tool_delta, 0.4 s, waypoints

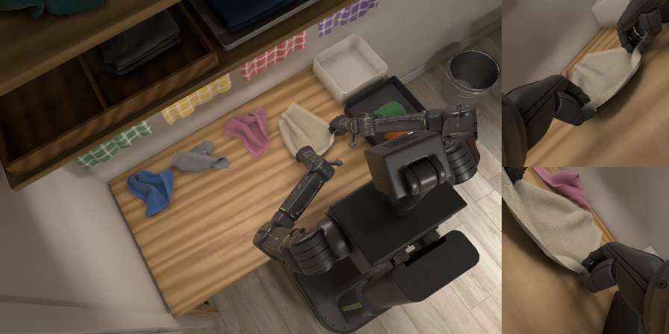R 202 1475 715, -6 100 5, -78 -7 63, 0, tips 15 37 101, 19 51 105, 3 49 104, -11 47 102, -23 48 92. L 82 1436 589, -4 100 8, 39 9 -92, 5, tips 14 -30 104, 18 -48 106, 3 -48 106, -11 -42 102, -24 -43 92. Base. Camera 2288, -9 93 36, 100 10 0

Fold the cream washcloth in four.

R503497476500500502499t502522488i498481492m500492498r500497500l500498500 L495500488500500502495t500486495i499510496m501504498r500500499l500500500 B500500500
